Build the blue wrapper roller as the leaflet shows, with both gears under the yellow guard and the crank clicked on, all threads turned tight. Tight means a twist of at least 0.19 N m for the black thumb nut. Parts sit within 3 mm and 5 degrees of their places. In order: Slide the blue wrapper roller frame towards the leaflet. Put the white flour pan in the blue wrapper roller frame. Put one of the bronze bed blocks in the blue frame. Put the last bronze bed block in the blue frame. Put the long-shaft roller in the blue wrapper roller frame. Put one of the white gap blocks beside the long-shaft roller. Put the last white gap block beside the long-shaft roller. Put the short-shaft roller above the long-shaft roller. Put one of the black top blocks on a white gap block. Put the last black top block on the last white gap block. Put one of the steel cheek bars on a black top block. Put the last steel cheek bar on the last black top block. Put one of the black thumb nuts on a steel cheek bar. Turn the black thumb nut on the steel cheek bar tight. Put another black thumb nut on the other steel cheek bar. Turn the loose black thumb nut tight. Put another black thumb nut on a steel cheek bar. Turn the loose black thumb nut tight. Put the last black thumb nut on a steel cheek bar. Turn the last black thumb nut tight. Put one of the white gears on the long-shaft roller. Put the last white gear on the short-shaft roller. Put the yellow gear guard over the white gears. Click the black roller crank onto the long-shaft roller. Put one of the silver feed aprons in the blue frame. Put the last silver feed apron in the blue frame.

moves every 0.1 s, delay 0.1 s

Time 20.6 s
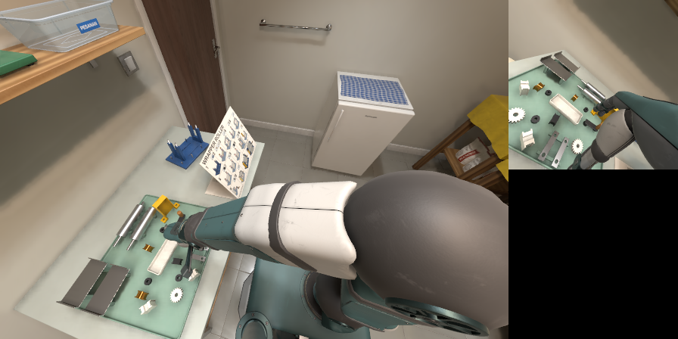C554 R440653282500600500406500534096t515488623i521606624m504606625e527537254

hold
R500500500
hold
hold
R501491502498503500500t500511501i500489501m500488500
R502483505496507500500
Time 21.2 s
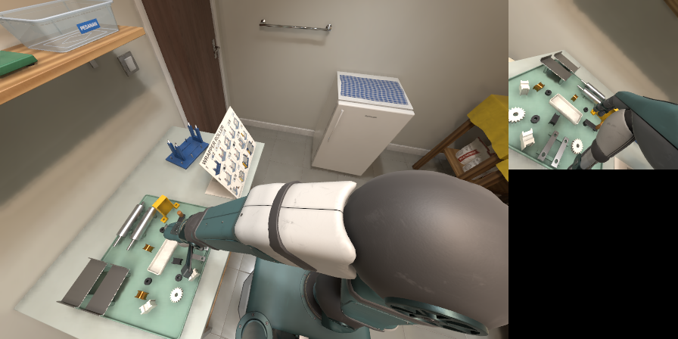C554 R440653282500600500406500535096t515488623i521605624m504606625e527537254

R504486509494511501500t500513501i500487501m500488500
R506496513492515501500t500505501i500498500m500499500
R505501515490517500500t500520501i500488501m500494500
R506502515490518500500t500505500i500498500m500498500
R507502514491518501500t501520499i500487500m500492500
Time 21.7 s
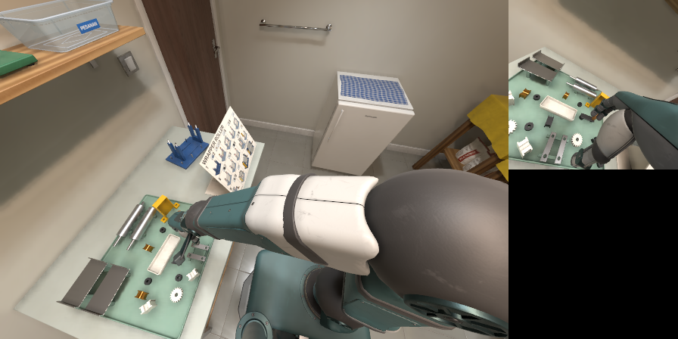C554 R442648287498599486417506556066t515509626i521588626m504592625e530537254

R507502515491518501500t500493499i500503499m500499500
R507502515491518501500i500503499m500499500
R507502515491518501500
R508503514491518501500
R508503514491518501500
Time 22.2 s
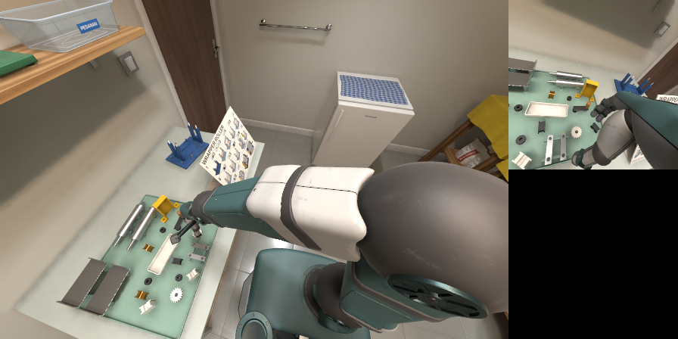C554 R445649293489595472439516578069t515505625i521589625m504589625e529537256

R507502515492518501500
R507502515492518501500
R508502514492518501500
R508502514492518502500
R508502514492518502500
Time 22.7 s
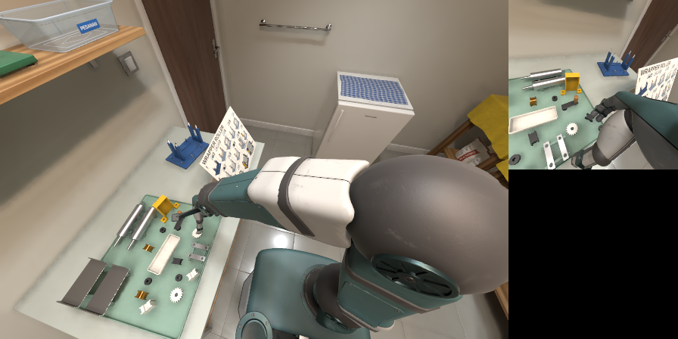C554 R448651300476590463467528590070t515505625i521589625m504589625e529537258

R508503514492519501500
R508503514492519501500
R508502514493518501500
R508502514493518501500
R508502514493519501500
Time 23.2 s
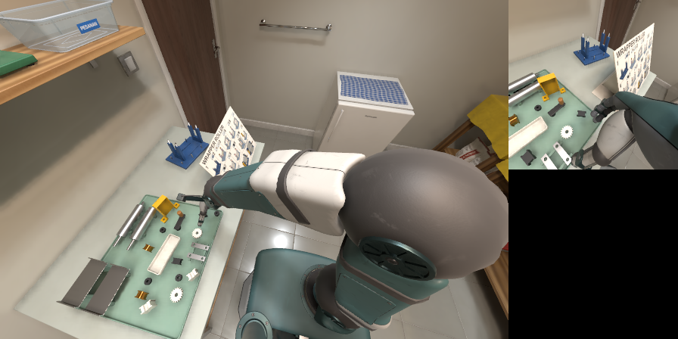C554 R451651306461584462497540591070t515504625i521589625m504589625e528538260

R508503513493519501500
R508503513493519502500
R508502513494519502500
R508502513494519501500
R508502513493518501500
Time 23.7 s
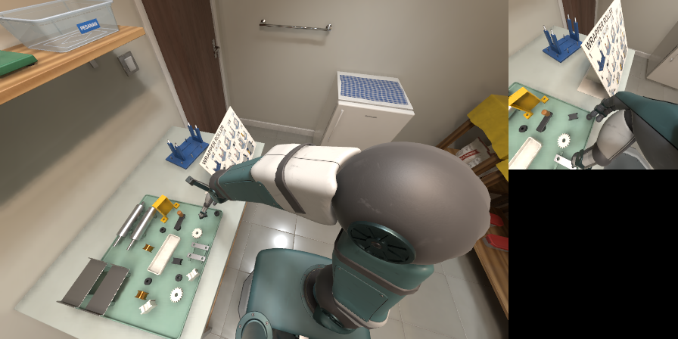C554 R454653313446578468526552581070t515504625i521589625m504589625e527538262

R508503514493519501500
R508503513494519501500
R508502513494519501500
R508502513494519501500
R507502513494519501500
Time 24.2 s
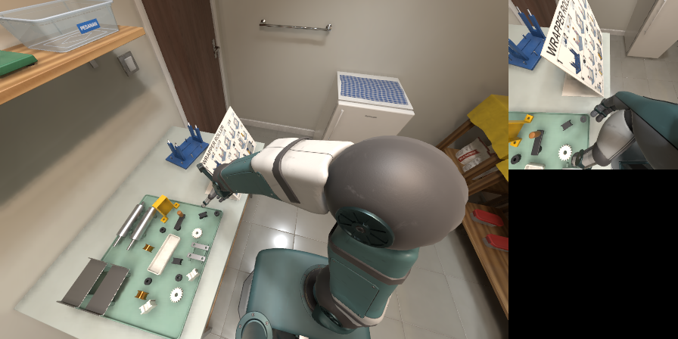C554 R457654320435573479550561561070t515504625i521589625m504589625e526539265

R507503512494519501500
R507502512494519501500
R507502513494519500500
R507502513495519500500
R507502513495520501500
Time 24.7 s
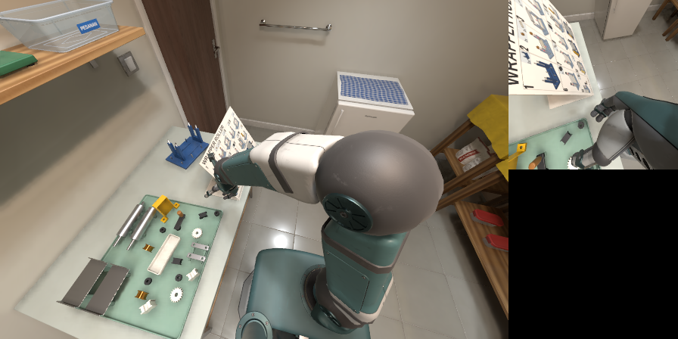C554 R460655327430571495566567534070t515504625i521589625m504589625e525540268

R507502512495520501500
R507502512495519500500
R506502512495519500500
R506502513495519500500
R506502512495520500500
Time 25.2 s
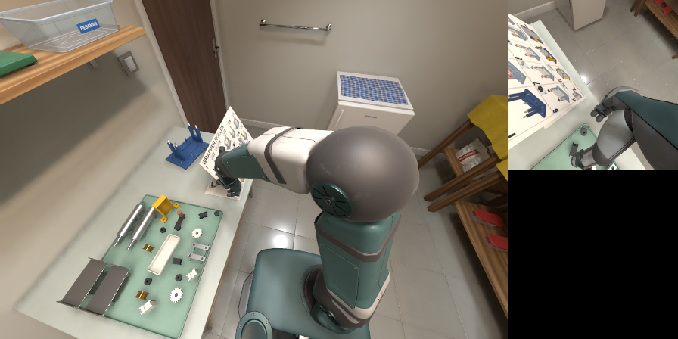C554 R463656334431571514572569503070t515504625i521589625m504589625e524542272

R506502512495520499500
R506502512496519499500
R505501511497517500500
R504501509497514500500
R503501506498508500500
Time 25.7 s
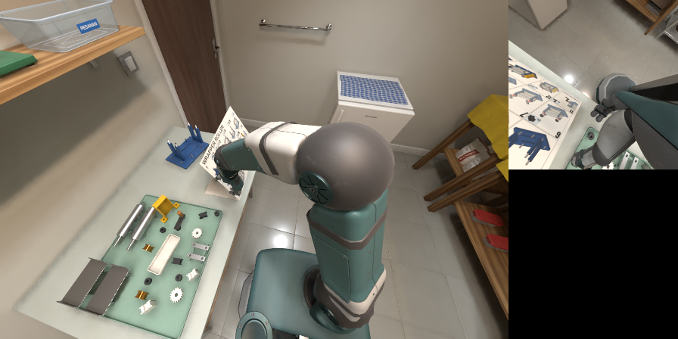C554 R466657340439573530569568474070t515504625i521589625m504589625e522544276

hold
R500500500500500500500
hold
hold
hold
R501500500 B500500496
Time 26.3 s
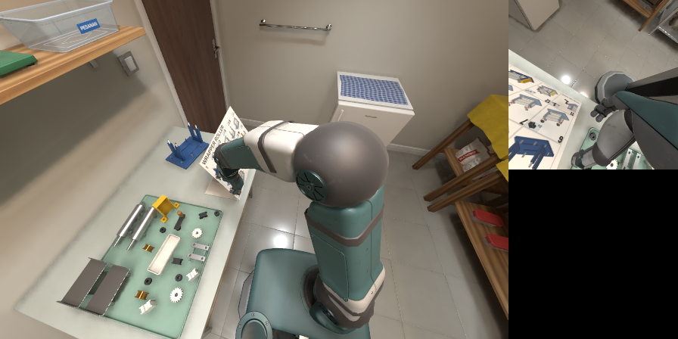C554 R467657341441574532568567470070t515504625i521589625m504589625e521544277

B500500483
B500500470
R501500501 B500500467
B500500479
B502500492
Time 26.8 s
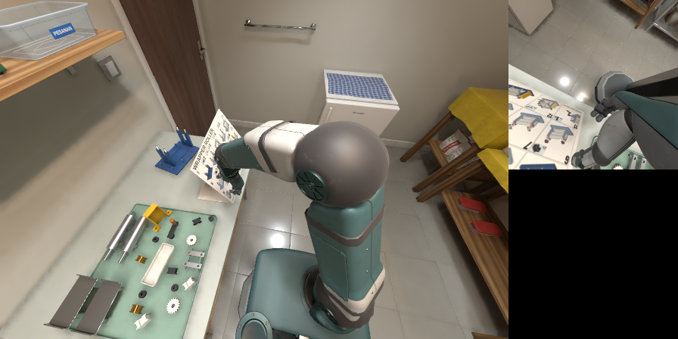C554 R467657342441574532568567470070t515504625i521589625m504589625e521544276

R499499499 B506500501
B512500502
B518500502
B525500502
B530500503
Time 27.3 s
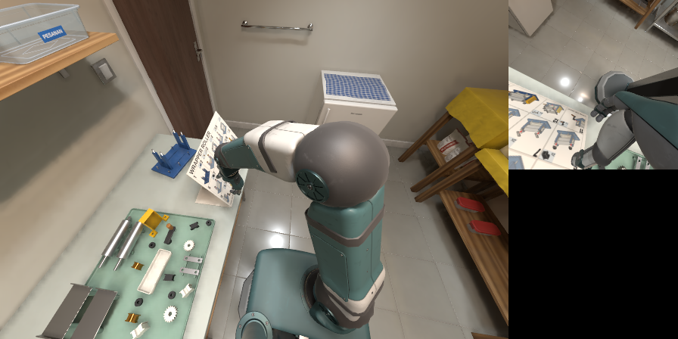C554 R467657342441574532568567470070t515504625i521589625m504589625e521544276

B536500503
B541500504
B546500504
B551500504
B555500505
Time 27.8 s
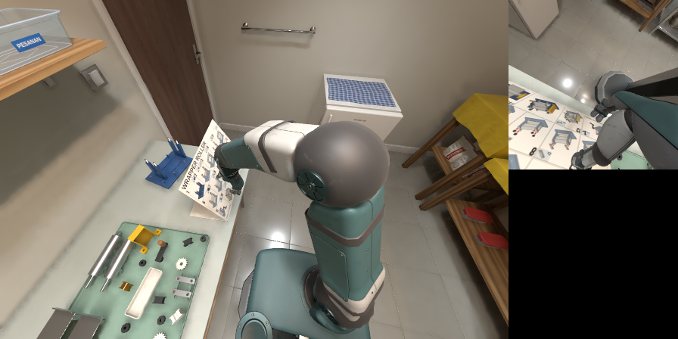C554 R467657342441574532568567470070t515504625i521589625m504589625e521544274

B559500505
B563500505
B567501505
B570501506
B572501505
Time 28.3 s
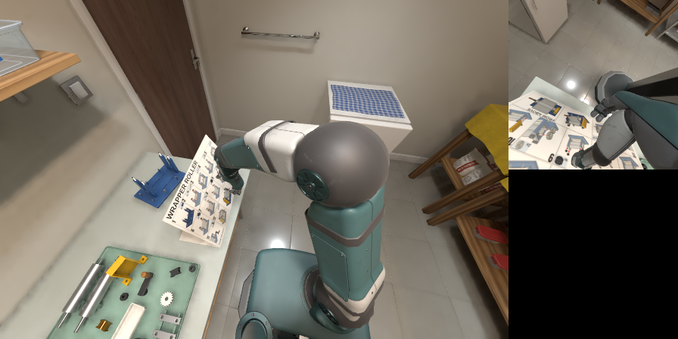C554 R467657341441574532568567470070t515504625i521589625m504589625e520544273

B574500504
B575500505
B577501506
B577501507
B577500505
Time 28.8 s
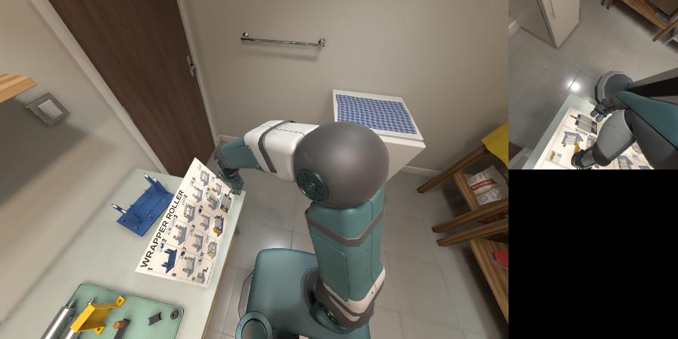C554 R467657342441574532568567470070t515504625i521589625m504589625e520544273

B577500504
B577501506
B575501507
B573501505
B571500504
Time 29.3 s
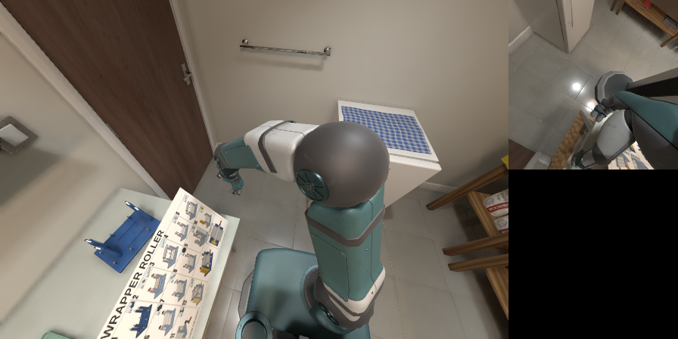C554 R467657342441574532568567470070t515504625i521589625m504589625e520544273

B569500504
B566500505
B562501506
R500500499 B558500505
B554500503
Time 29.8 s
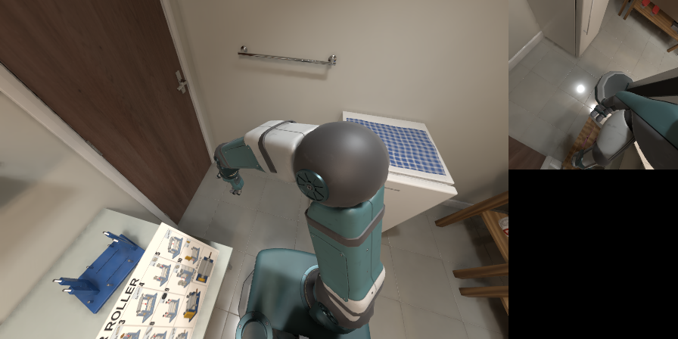C554 R467657341441574532568567470070t515504625i521589625m504589625e521544274

B549500503
B544500505
B539500503
B534500503
B529500503
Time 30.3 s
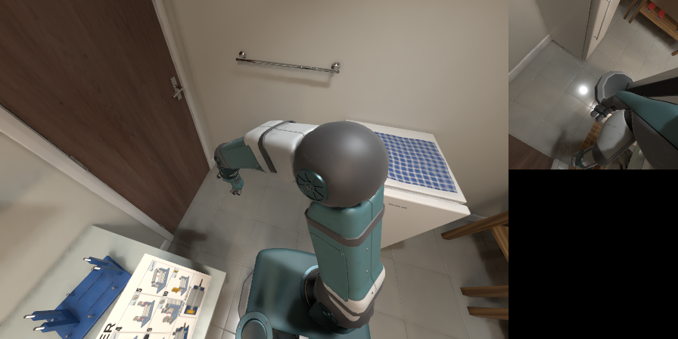C554 R467657341441574532568567470070t515504625i521589625m504589625e521544275

B523500502
B517500501
B510500501
B505500501
B503500503
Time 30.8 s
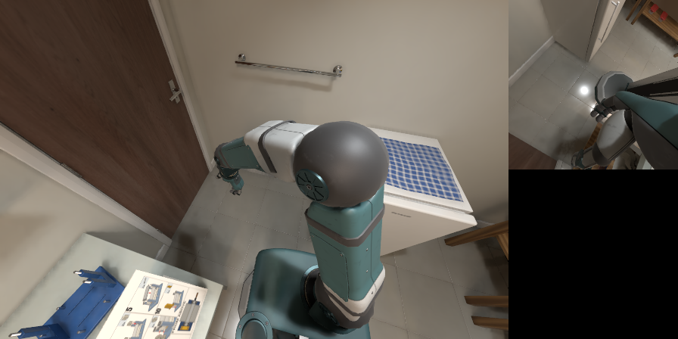C554 R467657341441574532568567470070t515504625i521589625m504589625e521544276

B506500509
B510500517
B515501524
B520501531
R499500500 B525501537
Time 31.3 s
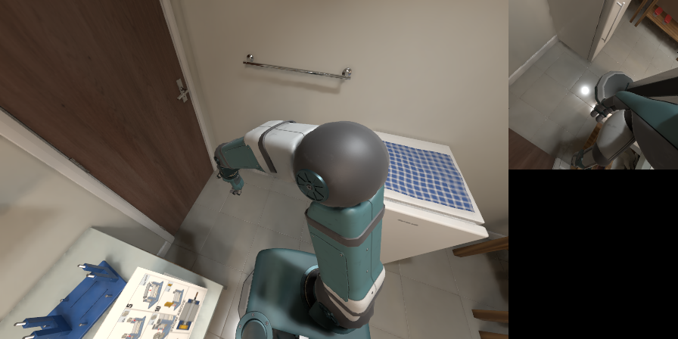C554 R467657342441574532568567470070t515504625i521589625m504589625e521544276

B530501543
B534502550
B537502556
R500500499 B541503561
B544503566
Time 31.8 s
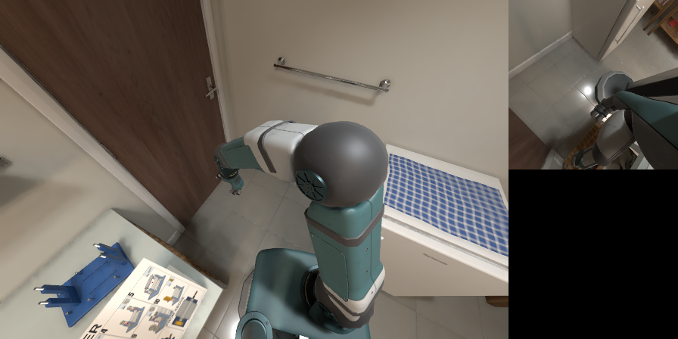C554 R467657342441574532568567470070t515504625i521589625m504589625e521544275

B547503570
B550504573
R499500500 B552504578
B554504582
B556505583
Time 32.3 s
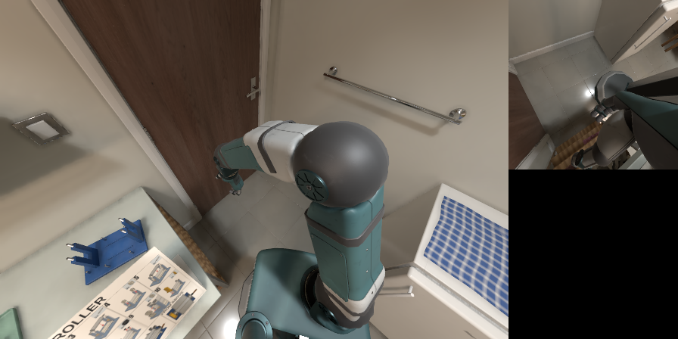C554 R466657341441574532568567470070t515504625i521589625m504589625e521544275

B558505586
B558505585
B558505586
B558505587
B557505586
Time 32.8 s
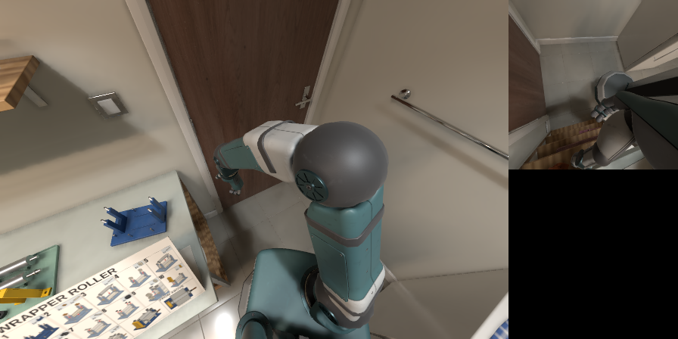C554 R466657341441574532568567470070t515504625i521589625m504589625e522544275

B556505585
B556505583
B555505581
B552505577
B549504573
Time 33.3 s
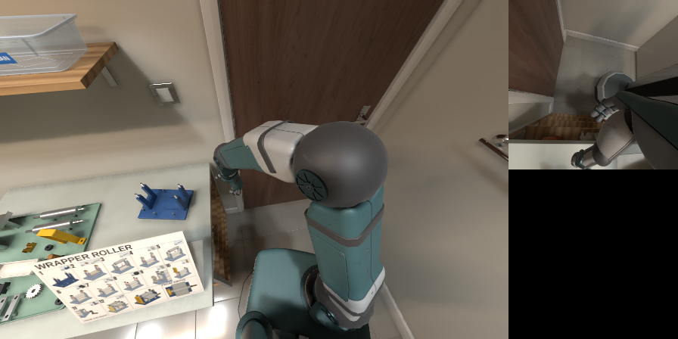C554 R466657341441574532568567470070t515504625i521589625m504589625e521544274

B546504568
B543504564
B541503558
B537503550
R501500500 B532502545
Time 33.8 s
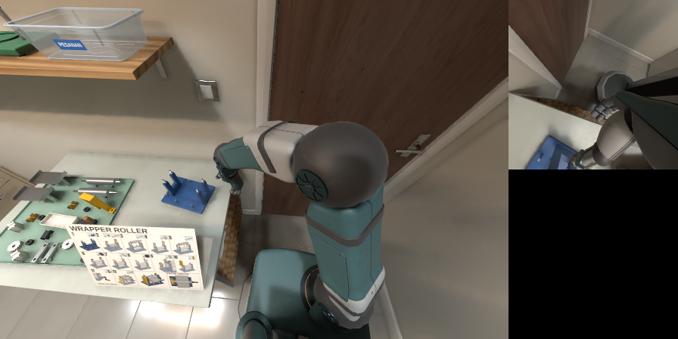C554 R466657341441574532568567470070t515504625i521589625m504589625e521544275

B528502539
B524502531
B520501525
R501499501 B515501518
B510501512
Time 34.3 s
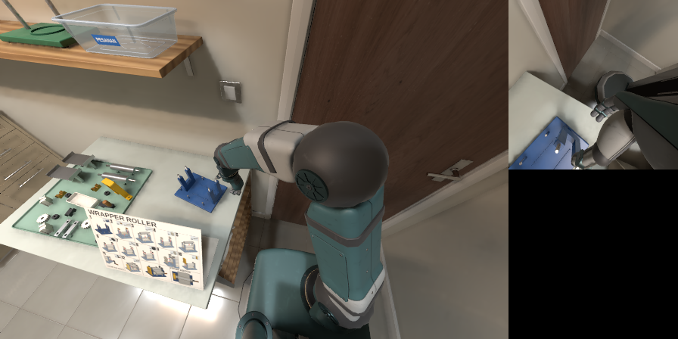C554 R467657341441574532568567470070t515504625i521589625m504589625e521544276

B505501507
hold
hold
hold
hold
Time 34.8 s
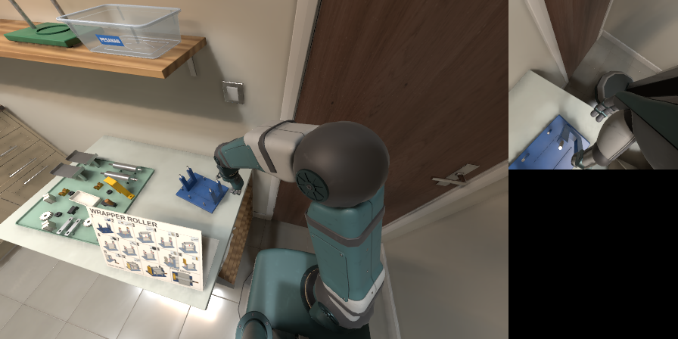C554 R467657342441574532568567470070t515504625i521589625m504589625e521544277

hold
hold
hold
hold
R496509515500501500500 B500500500
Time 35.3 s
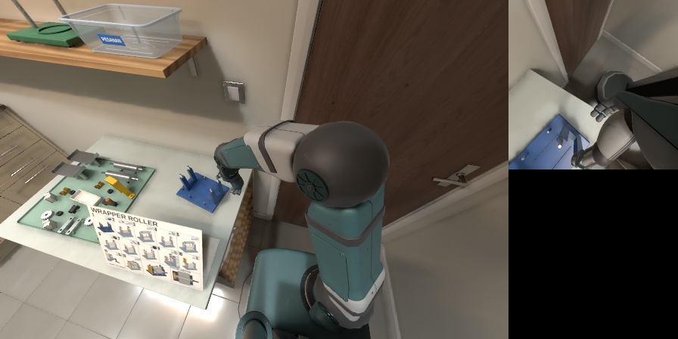C554 R467657342441574532568567470070t515504625i521589625m504589625e521544277

R491518530500502500500
R488526542500503500500
R488529544500503500500
R491532535500503500500
R494535524
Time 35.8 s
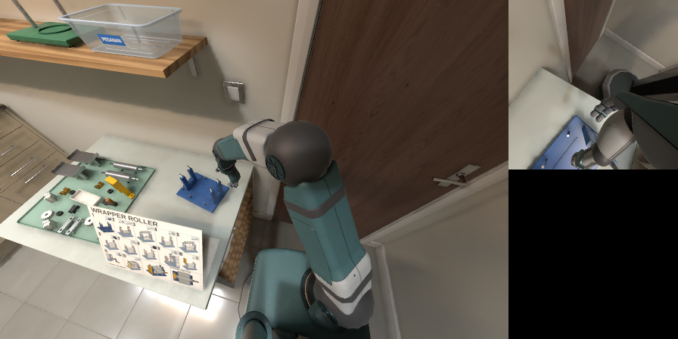C554 R462668359443575534567566467070t515504625i521589625m504589625e514554290

R497535512501501501500
R500530503
R501518500
hold
hold
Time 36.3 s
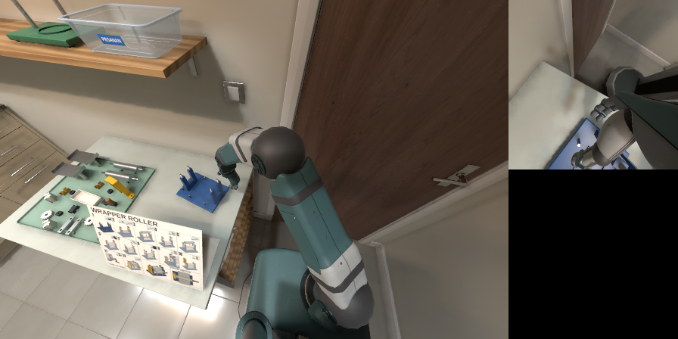C554 R461682363443574535566567467070t515504625i521589625m504589625e508564299

hold
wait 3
R500509499
R500519499
R499524500
R499522501
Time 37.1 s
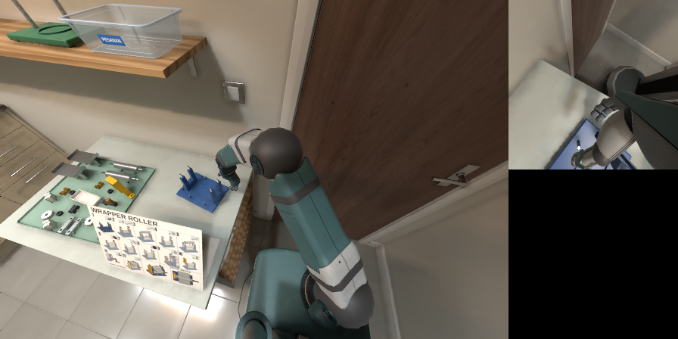C554 R461686363443574535566567467070t515504625i521589625m504589625e507566300

R498518501
R495514502
R491508504
R489503505500499500500
R487500507
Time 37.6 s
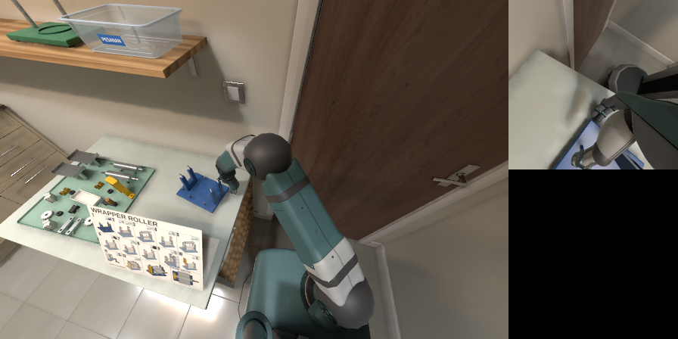C554 R458695364443574535566567467070t515504625i521589625m504589625e504572304

R484500508500498500500
R481500510501498501500i500496501m500495501
R478501511502497501500m500492501
R475502512503496502500i499489502m500487502
R472503511503496502500i497491501m501479503
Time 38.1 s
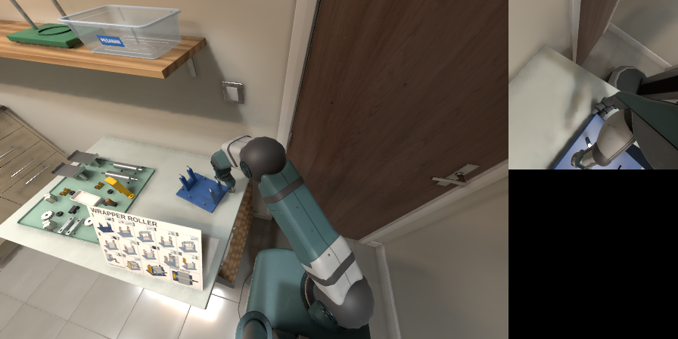C554 R453694367443576531569565467080t515504625i523594625m503604623e500576305

R470504512504496503500i497493500m501473504
R468506513505495504500i497494500m502464505
R466507513506495505500m503457505
R464509513507495505500i497498500m504448505
R462509514508495506500i497499500m504441504
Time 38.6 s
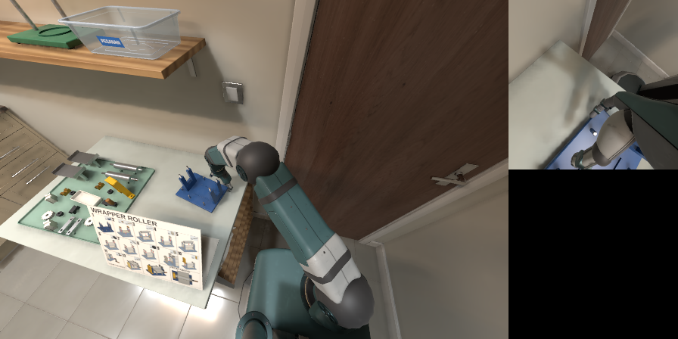C554 R447693370443579523574561472085t515504625i522587626m501622618e497581308

R462509514508495506500m505434505
R462509513509495507500m506428507
R463509513509495507500i497499500m508423510
R464509513509494507500m509418513
R463508512509494507500i496501500m510415516
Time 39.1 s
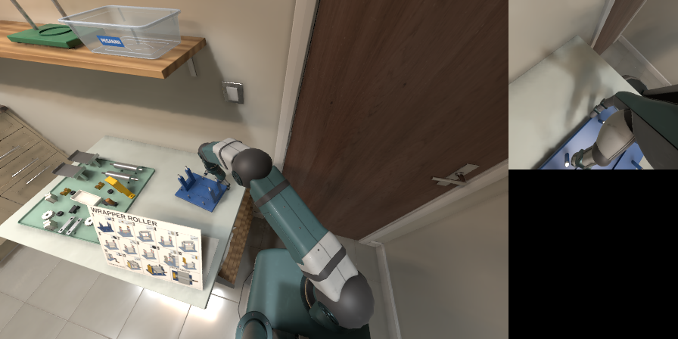C554 R439693373442580516577561479095t515504625i522586626m495643601e494588309

R463507512508493507500m512412520
R464506512508493506500i496501500m513410524
R469505509508495506500i497500499
hold
Ri497498499m512406529
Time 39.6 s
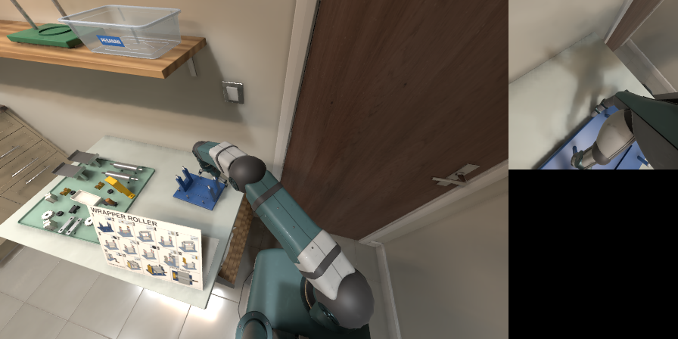C554 R432694376440579512578561486096t515504625i521590626m495653588e491596310

R481504504507498506500
hold
hold
R483505503i496499500m509407528
Rm509407528
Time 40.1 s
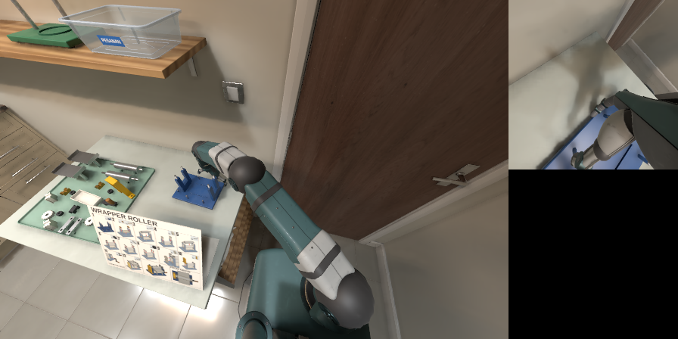C554 R431694376439579512578562487096t515504625i521589625m499651589e491596310

hold
Ri496501500
Rm506408527
Ri496502500
hold
Ri496503500
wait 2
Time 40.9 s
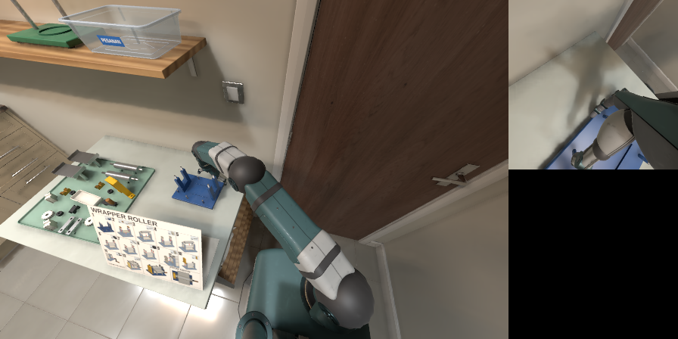C554 R431694376439578513577562486096t515504625i521588626m504650589e491596310

Ri495503499
R486505502i495504499
R494504499506497504500
R503504497505497504500
R508504495504497503500i495505499
R510504495
R509504495504498503500i495509499
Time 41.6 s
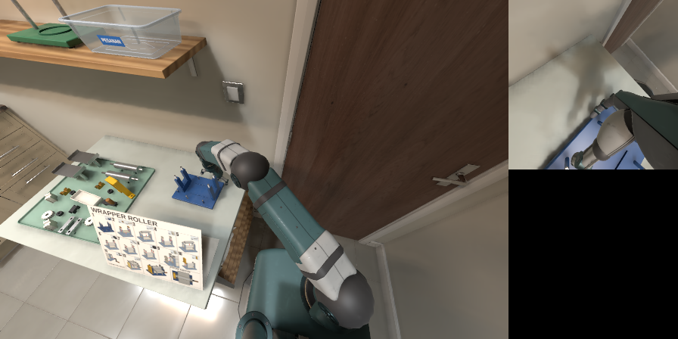C554 R437693375440579513577562486090t515504625i521585626m508634605e494591309

R510504495503499502500i495511499
R511502494502499501500i495513499m499440502
R512501493i496516499
R512499493501500501500i496516498m496455495
R513491493500500500500i498509499m495462493
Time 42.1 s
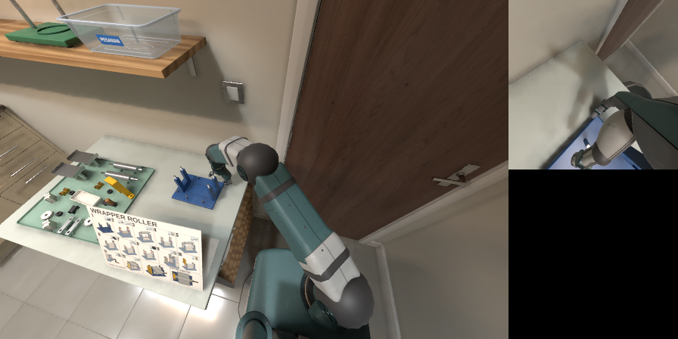C554 R448695371439579512577562487072t515504625i520587626m513596624e499583308

R512474494i500504499m495466492
R508458496i501505500m496483497
R503451499i501499500m498513504
R502449496499501500500m498520506
R504455483500503500500m499519504
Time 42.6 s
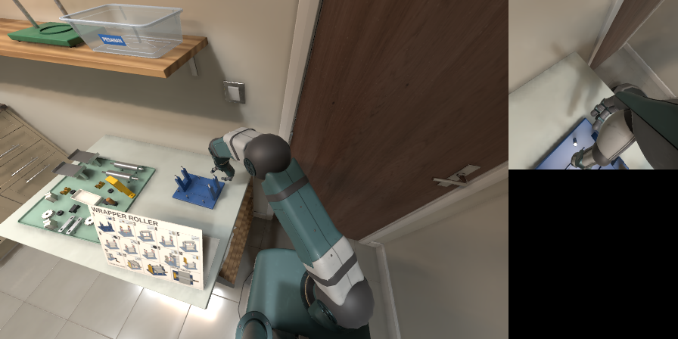C554 R453681370439578513577562487060t515504625i522591626m507568622e505572304

R505468467501504501500m497513502
R506486453502504502500i499500500
R508498445502504502500
R509504441502504502500
R508506445501504502500
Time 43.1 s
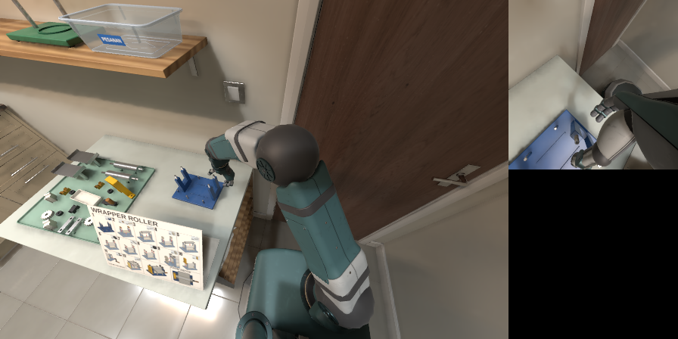C554 R455667352438576519575565484070t515504625i521590626m504589626e511555289

R506511459
R503514475500501501500
R501511489
R500504496
hold
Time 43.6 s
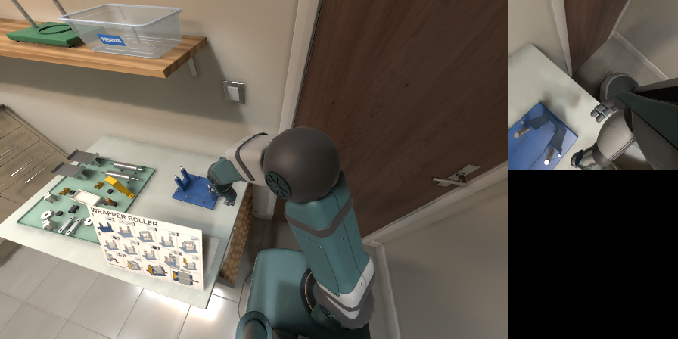C554 R458672334437574523572567482070t515504625i521590626m504589626e512549281

hold
B500500498
B500500488
B500500471
R502500501 B500500453
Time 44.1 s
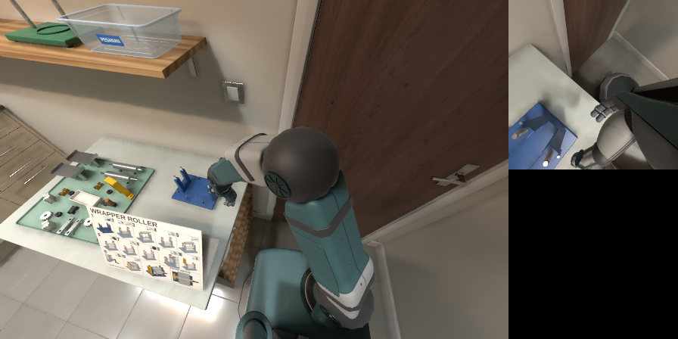C554 R458672334437574522572567482070t515504625i521590626m504589626e512550281

B500500440
B500500433
B500500433
B500500439
B500500450
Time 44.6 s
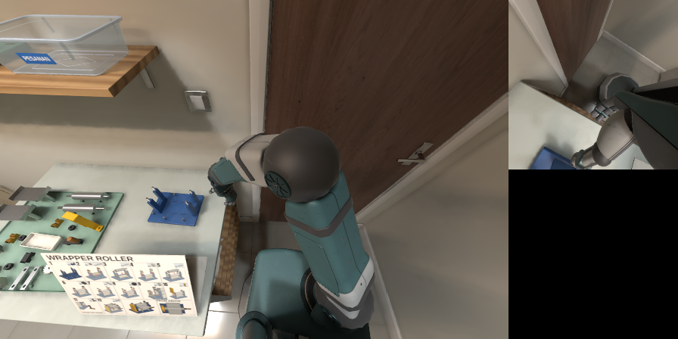C554 R458672334437574522572567482070t515504625i521590626m504589626e512549281

B500500466
B501500486
R499500499 B510500498
B524500502
B536500500
